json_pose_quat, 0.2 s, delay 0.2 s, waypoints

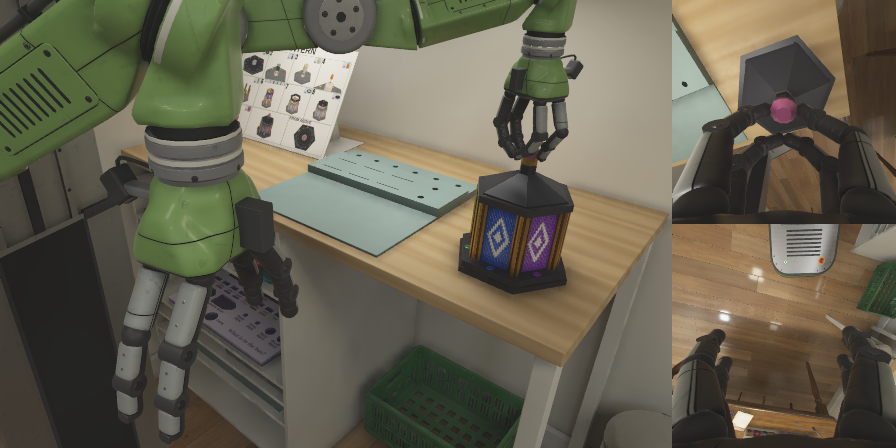R 362 -140 225, 0 0 -100, 0 100 0, 126, tips 18 -74 147, 18 74 147, -18 74 147, -18 -74 147. L 494 469 218, 0 1 -100, 81 -58 0, 26, tips 19 20 146, 18 -22 147, -18 -6 142, -18 6 142. Base. Camera 586 -384 501, -40 79 -46, 89 45 1
{"right": {"position": [0.362, -0.140, 0.225], "rotation": [0.001, 0.000, -1.000, 0.000], "gripper": 0.126, "thumb": [0.018, -0.074, 0.147], "index": [0.018, 0.074, 0.147], "middle": [-0.018, 0.074, 0.147], "ring": [-0.018, -0.074, 0.147]}, "left": {"position": [0.494, 0.469, 0.218], "rotation": [0.003, -0.890, -0.456, -0.002], "gripper": 0.026, "thumb": [0.019, 0.020, 0.146], "index": [0.018, -0.022, 0.147], "middle": [-0.018, -0.006, 0.142], "ring": [-0.018, 0.006, 0.142]}, "base": [0.000, 0.000, 0.000]}

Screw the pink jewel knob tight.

{"left": {"position": [0.496, 0.470, 0.220], "rotation": [0.002, -0.890, -0.455, -0.002], "gripper": 0.033, "thumb": [0.019, 0.025, 0.146], "index": [0.018, -0.026, 0.147], "middle": [-0.018, -0.014, 0.143], "ring": [-0.018, 0.014, 0.143]}, "base": [0.000, 0.000, -0.001]}
